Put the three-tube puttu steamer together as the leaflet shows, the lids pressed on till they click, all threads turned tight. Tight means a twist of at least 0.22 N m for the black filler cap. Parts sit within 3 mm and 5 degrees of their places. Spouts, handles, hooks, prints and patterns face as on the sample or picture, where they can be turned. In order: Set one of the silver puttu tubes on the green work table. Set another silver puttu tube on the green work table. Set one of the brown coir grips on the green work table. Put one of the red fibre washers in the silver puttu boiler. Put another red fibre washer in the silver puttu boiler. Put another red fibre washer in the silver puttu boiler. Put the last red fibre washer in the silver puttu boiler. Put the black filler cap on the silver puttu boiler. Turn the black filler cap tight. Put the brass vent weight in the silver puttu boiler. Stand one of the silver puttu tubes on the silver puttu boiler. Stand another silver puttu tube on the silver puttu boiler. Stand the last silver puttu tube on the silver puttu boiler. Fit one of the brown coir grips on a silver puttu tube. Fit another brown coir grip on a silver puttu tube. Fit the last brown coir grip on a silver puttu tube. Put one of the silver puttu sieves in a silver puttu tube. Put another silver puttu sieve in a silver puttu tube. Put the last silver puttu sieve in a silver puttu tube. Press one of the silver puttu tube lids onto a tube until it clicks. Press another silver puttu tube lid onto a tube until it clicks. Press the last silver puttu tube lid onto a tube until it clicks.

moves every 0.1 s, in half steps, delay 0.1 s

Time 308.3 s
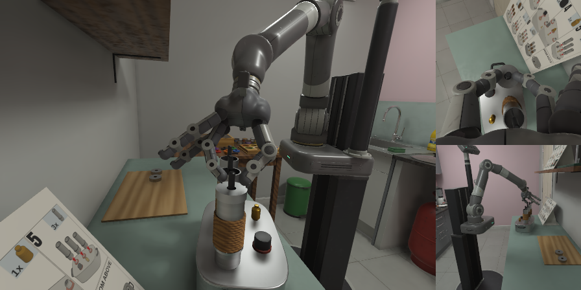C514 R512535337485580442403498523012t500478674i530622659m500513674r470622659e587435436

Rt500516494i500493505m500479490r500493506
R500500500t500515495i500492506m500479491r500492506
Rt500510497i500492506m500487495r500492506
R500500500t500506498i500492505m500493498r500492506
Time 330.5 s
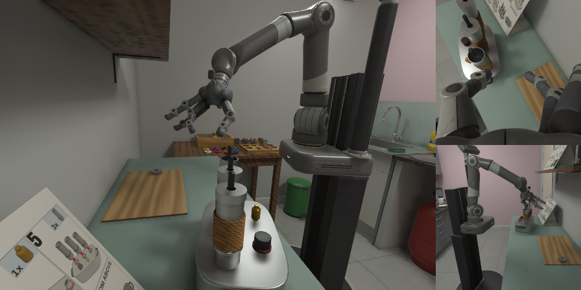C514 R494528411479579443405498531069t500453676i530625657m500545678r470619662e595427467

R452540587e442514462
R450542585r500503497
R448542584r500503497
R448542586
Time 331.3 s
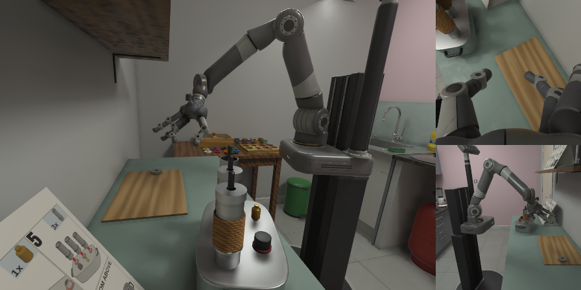C514 R472546449480580443405498531069t500453676i530625657m500545678r470619662e563438457

R440544578r500504496
R439542576
R439542574r500504496e424560528
R437544575
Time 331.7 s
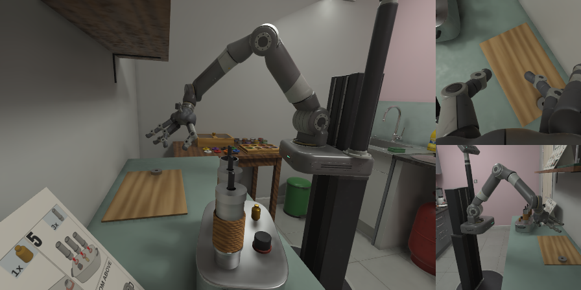C514 R458556467480580443405499531069t500453676i530625657m500545678r470621660e544450462

R435546573
R435544573
R435544571
R436546567
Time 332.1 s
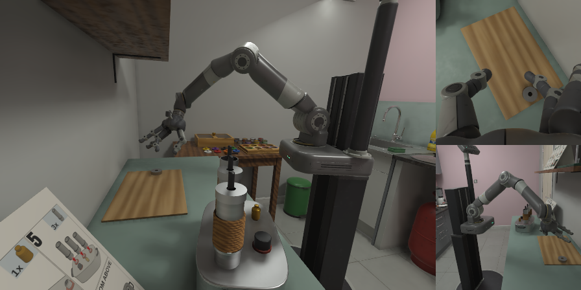C514 R444566483480580443405499531069t500453676i530625656m500545678r470621660e529465472

R440548562
R447548556r500505496
R462546542
R477540528r500503497e482550522
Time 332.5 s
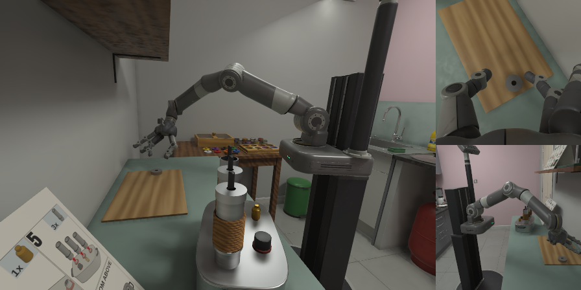C514 R431577498481580443405499531069t500453676i530625656m500545678r470622659e519484484

R489524513
hold
R500498500
hold
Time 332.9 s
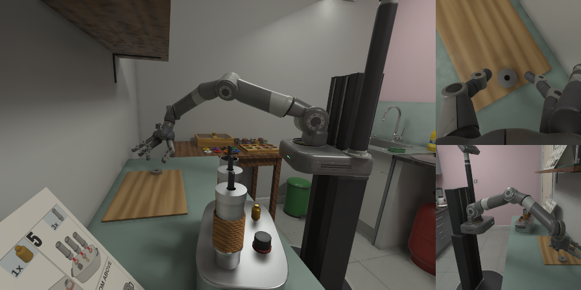C514 R428583501480580443405498531069t500453676i530625656m500545678r470625657e516491488

R500504500
R500520500
R500538500
R498548500
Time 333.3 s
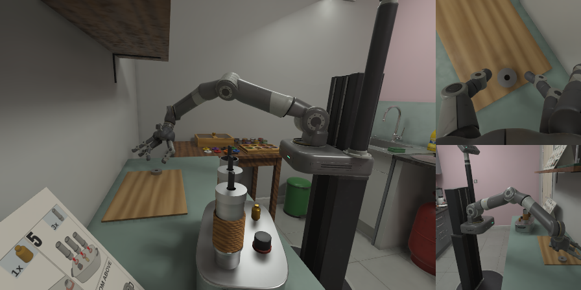C514 R428584502479580443405498532069t500453676i530625656m500545678r470625656e516492488

R500546500
R502538500
R500530500
R500526500
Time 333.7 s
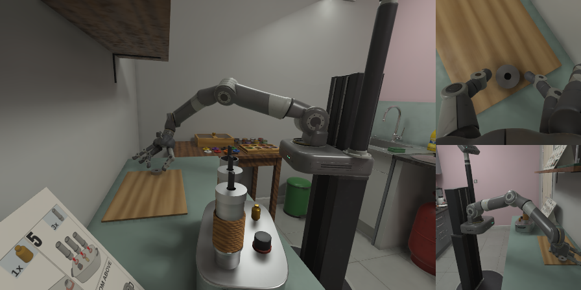C514 R428594502479580443405498532069t500453676i530625656m500545678r470625656e515497489

R500520500
R500510500
hold
hold
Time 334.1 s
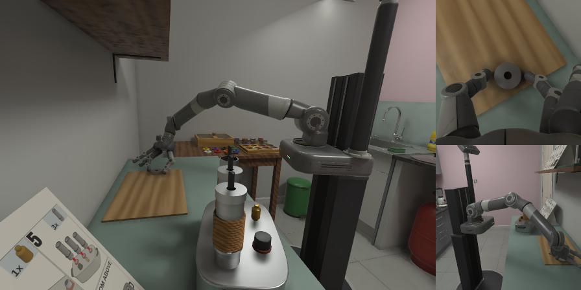C514 R428598502479579443405498532069t500452676i530625656m500545678r470625656e514500490

Rt500510500m500491500
Rt500514500
Rm500493500
hold
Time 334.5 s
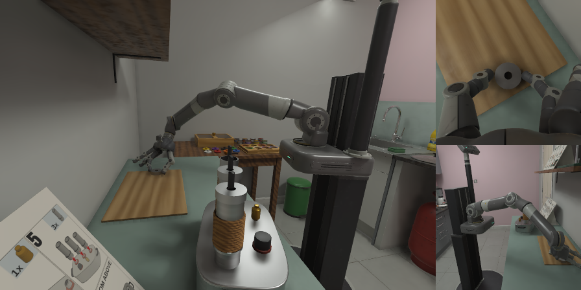C514 R428598502480579443405499532056t500459676i530625656m500538678r470625656e514500490

hold
Rm500497499
Rm500495499
Rm500494498
Rm500493498
Rm500492498
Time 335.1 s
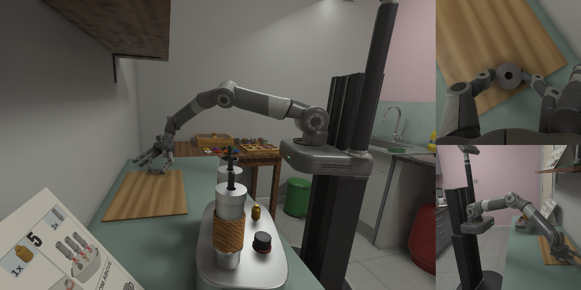C514 R428598502480579443405499532053t500462676i530625656m500537678r470625656e514500490

Rm500492499
Rm500493500
R500504500
R500496500m500493500
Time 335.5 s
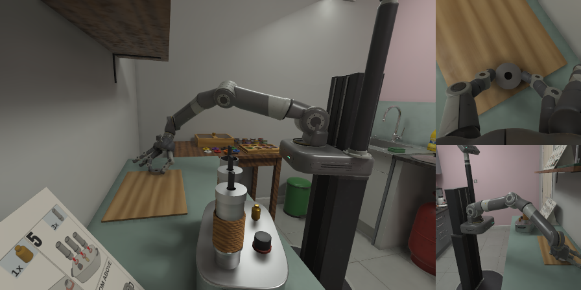C514 R428598502480579443405499532052t500461676i530625656m500536678r470625656e514500490

R500482500m500493500
R500462500m500493499
R500446500
R500444500m500493497e507472487
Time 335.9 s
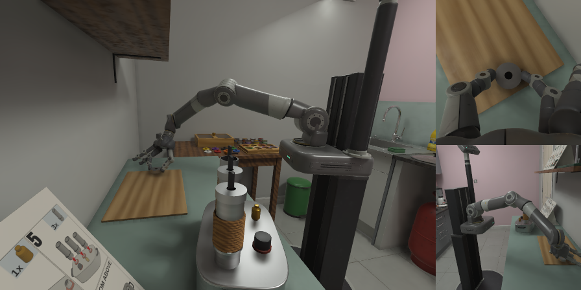C514 R428594502479580443405498532052t500462676i530625656m500537679r470625656e515497489

R500450500m500493496
R500470500m500494496
hold
hold
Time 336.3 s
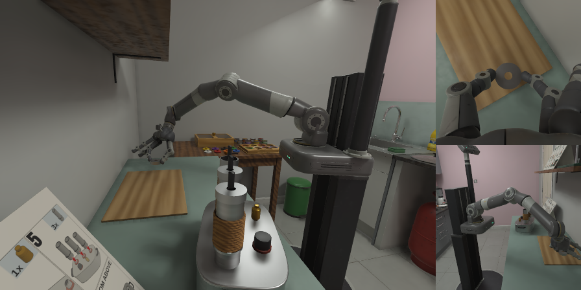C514 R428583502479580443405498532051t500462676i530625656m500536677r470625656e516491487

hold
R515488488
R534476477
R547464465
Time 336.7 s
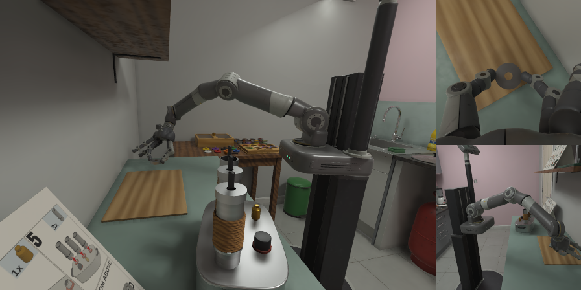C514 R429583501479580443405498532051t500462676i530625656m500536676r470625656e517489486

R552456457
R555448448
R557442442500496498500
R556440438498496498500
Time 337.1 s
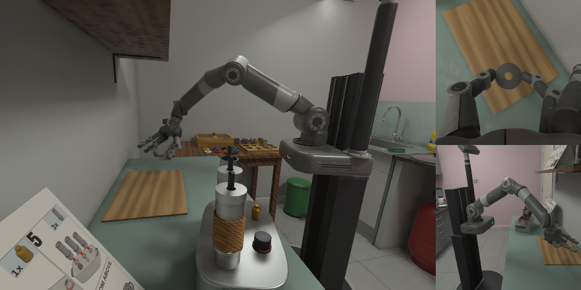C514 R440573491478579443405497532051t500462676i530625656m500536676r470625656e524472477

R554440436496496498500e552434457
R556440434496494498500
R555442430
R560446434496494498500
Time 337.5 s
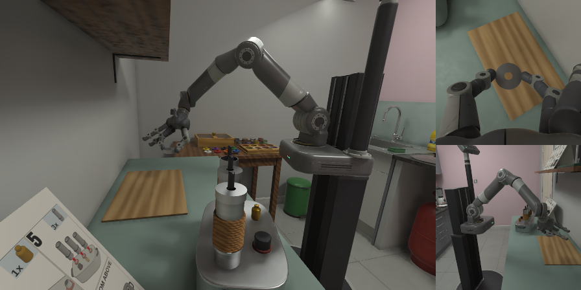C514 R452560477480578441405498530051t500462676i530625656m500536676r470625656e536457468

R564450435496494498500
R568456435496494498500
R572460434496494498500
R574464436496496498500
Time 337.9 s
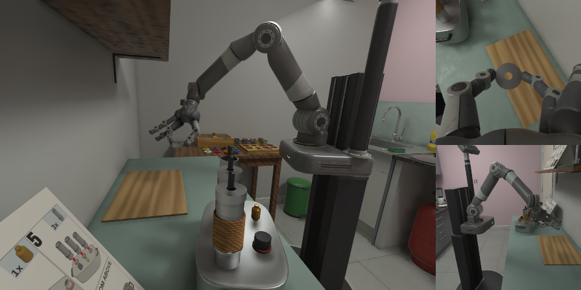C514 R467549462481577439404498527051t500462676i530625656m500536676r470625656e552444463

R576466438496496498500
R576468436498494498500
R574470434498496498500
R571472431
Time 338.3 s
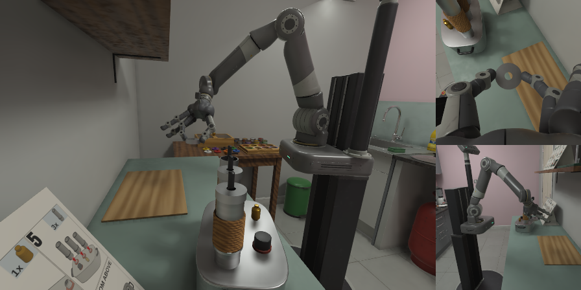C514 R484542448483575436403499524051t500462676i530625656m500536676r470625656e571434463

R569470427
R565470423500498500500
R560470422
R554468420
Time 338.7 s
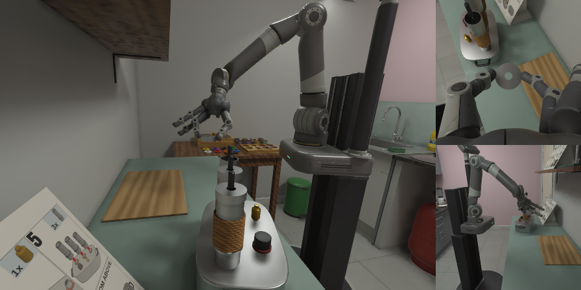C514 R499535431484575436403499524051t500462676i530625656m500536676r470625656e591428469

R550468419
R546470421
R541474430
R538482442
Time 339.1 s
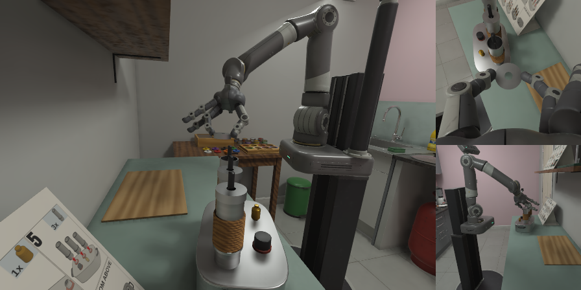C514 R510528413484575436403499524051t500462676i530625656m500536676r470625656e605426476

R534490456e518502520
R520496476
hold
R500500502
